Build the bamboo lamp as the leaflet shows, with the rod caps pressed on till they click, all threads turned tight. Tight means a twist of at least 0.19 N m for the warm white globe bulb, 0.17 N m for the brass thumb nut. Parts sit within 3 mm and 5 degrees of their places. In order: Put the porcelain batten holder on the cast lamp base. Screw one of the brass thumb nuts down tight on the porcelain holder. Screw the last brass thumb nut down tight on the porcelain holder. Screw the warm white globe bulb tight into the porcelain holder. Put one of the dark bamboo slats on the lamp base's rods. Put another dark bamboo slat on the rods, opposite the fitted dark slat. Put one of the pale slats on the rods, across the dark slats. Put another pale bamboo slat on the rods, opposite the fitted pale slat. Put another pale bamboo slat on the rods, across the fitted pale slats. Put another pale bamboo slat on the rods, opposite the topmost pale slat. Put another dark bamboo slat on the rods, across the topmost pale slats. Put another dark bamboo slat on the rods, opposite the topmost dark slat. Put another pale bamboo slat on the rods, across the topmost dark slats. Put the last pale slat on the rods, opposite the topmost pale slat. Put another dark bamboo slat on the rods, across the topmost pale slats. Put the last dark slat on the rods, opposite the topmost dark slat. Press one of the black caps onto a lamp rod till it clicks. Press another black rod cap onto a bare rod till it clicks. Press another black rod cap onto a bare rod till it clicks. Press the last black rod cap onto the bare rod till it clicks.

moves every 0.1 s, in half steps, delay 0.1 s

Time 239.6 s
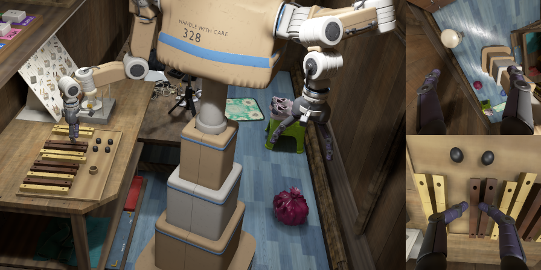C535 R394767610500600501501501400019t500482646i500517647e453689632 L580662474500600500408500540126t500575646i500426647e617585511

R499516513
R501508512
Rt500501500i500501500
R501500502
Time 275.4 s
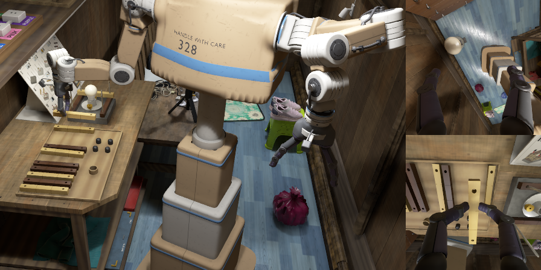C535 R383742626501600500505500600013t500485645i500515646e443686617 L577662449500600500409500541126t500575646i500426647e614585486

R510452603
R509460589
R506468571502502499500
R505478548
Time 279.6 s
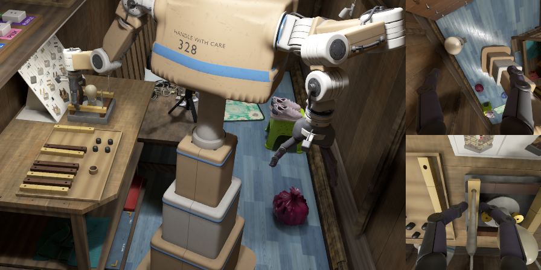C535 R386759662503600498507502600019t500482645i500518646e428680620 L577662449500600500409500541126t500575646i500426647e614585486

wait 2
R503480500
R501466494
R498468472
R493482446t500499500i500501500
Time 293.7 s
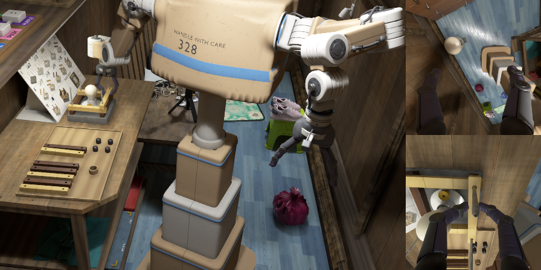C535 R413754685501600496600499495014t500484645i500515646e435679631 L577662449500600500409500541126t500575646i500426647e614585486

Rt500497500i500503500
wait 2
Rt500501500i500502500
Rt500500501
Rt500499500
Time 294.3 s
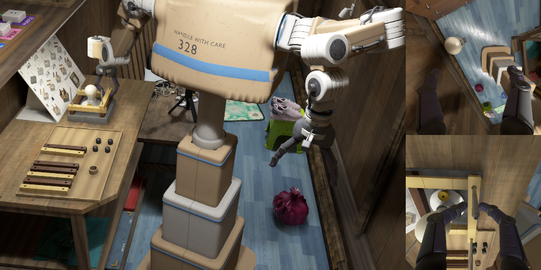C535 R413754685501600496600499495021t500481645i500519646e435679631 L577662449500600500409500541126t500575646i500426647e614585486

Rt500499500
Rt500499500
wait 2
R503478500
R503458498500496500500t500501500
R502450482500484500500t500506498i500491497
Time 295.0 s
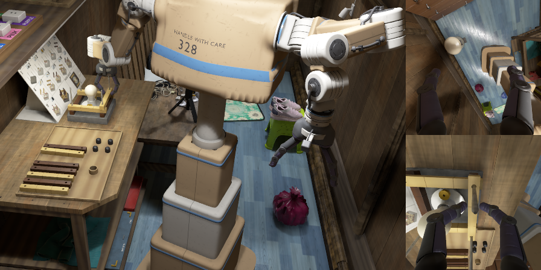C535 R414750685501600497600499496023t500480646i500520646e437680631 L577662449500600500409500541126t500575646i500426647e614585486

R495454459500472500500t500503500i500497500
R479464436498458501500t500508498i500488496
R462480422498450501500t500498501i500502501
R443498416498444501500t500498501
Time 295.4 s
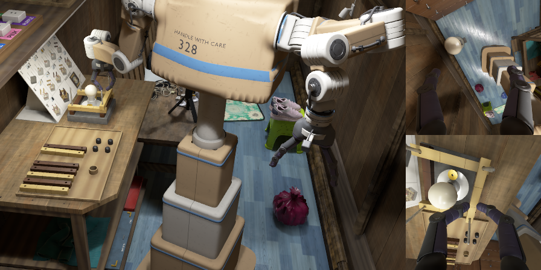C535 R410743675501600498598499519008t500486644i500511644e446683630 L577662449500600500409500541126t500575646i500426647e614585486

R430512412498444501500
R432518408498446501500i500502501
R443520403498448501500
R454522398500448503500
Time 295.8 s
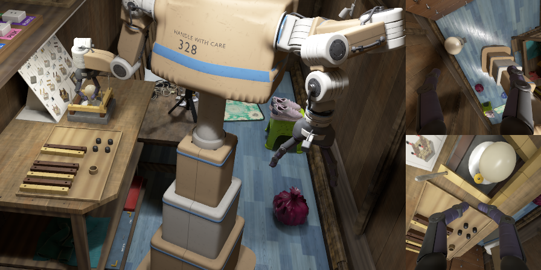C535 R397746656502600499583499556017t500483646i500516646e445685623 L577662449500600500409500541126t500575646i500426647e614585486

R461522393500452503500
R465524392500454503500
R467524391500454503500
R467524391500454503500
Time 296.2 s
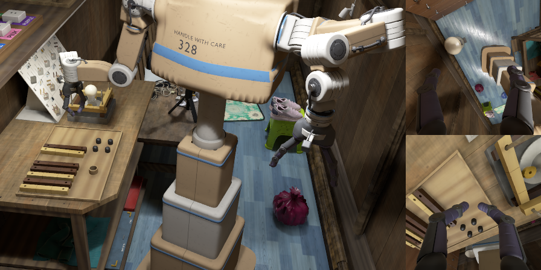C535 R388751633502600500558499581017t500483646i500516646e444687612 L577662449500600500409500540126t500575646i500426647e614585486

R470524392498456501500
R469524390498454501500
R470522399498458504500
R475518412498464504500
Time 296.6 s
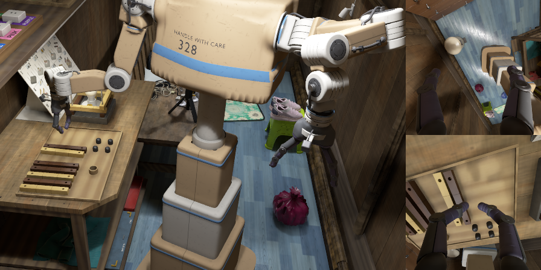C535 R381757609501600500528499596017t500483646i500516646e442687601 L577662449500600500409500540126t500575646i500426647e614585486

R481512432500472503500
R488508455500480503500
R492504471498486501500
R496502483498492501500
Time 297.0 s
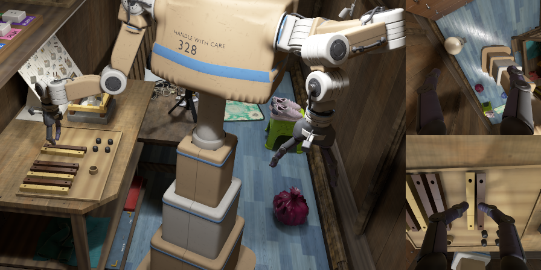C535 R377760596500600500510500600017t500483646i500516646e439685593 L577662449500600500409500541126t500575646i500426647e614585486

R497500492
R500500497500498500500
hold
hold
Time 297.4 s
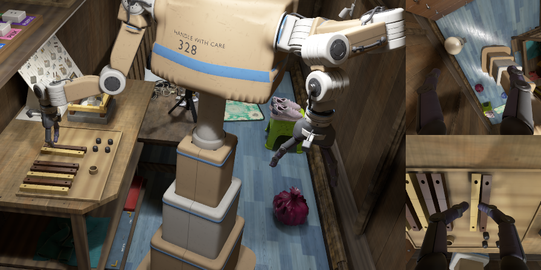C535 R377760594500600500507500600017t500483646i500516646e439685592 L577662449500600500409500540126t500575646i500426647e614585486

hold
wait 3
R500510503493500500500t500497500i500503500
R500524503488500501500
R500528500488502501500
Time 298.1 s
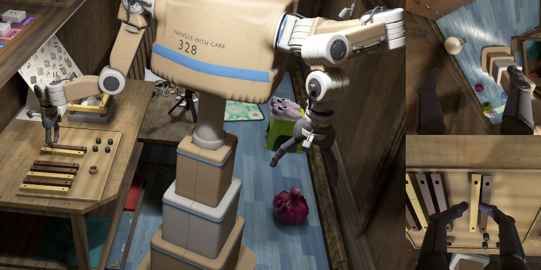C535 R377762594500600497507503600019t500482646i500518646e438685591 L577662449500600500409500541126t500575646i500426647e614585486

R500524500
R501514502498500501500
hold
R501498502498500501500
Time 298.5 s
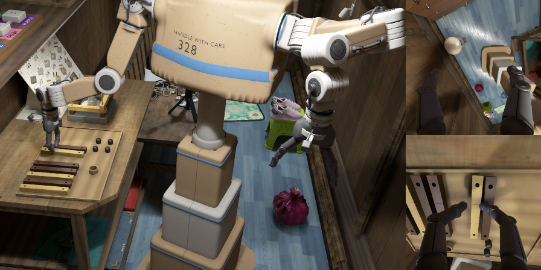C535 R377767594500600493507507600022t500480646i500519646e437684589 L577662449500600500409500541126t500575646i500426647e614585486

hold
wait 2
R501498502
R501500502
R500500497
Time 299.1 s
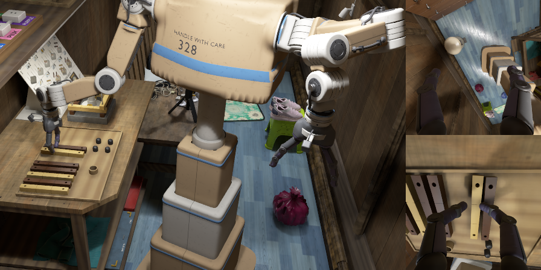C535 R377767594499600493507507599022t500480646i500519646e437684589 L577662449500600500409500540126t500575646i500426647e614585486

R501500494
R500500493
R500500493
R500500493
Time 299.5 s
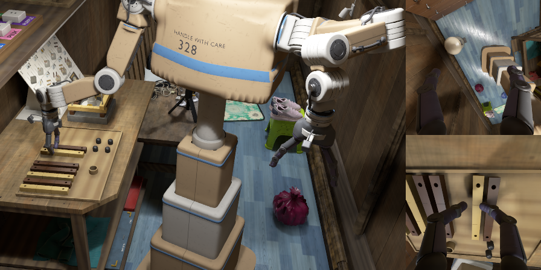C535 R376767592499600493507507599023t500480646i500519646e437683588 L577662449500600500409500541126t500575646i500426647e614585486

R501500492
R501500492
R501500494i500499501
R502500496
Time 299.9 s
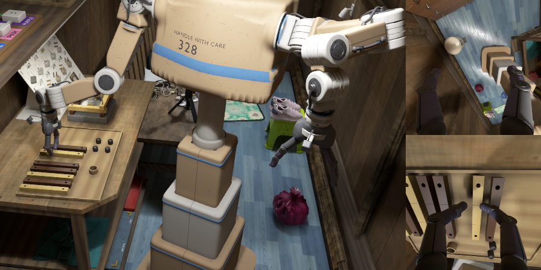C535 R376767591499600493507507599023t500480646i500520646e436683588 L577662449500600500409500541126t500575646i500426647e614585486

hold
hold
hold
Ri500498500
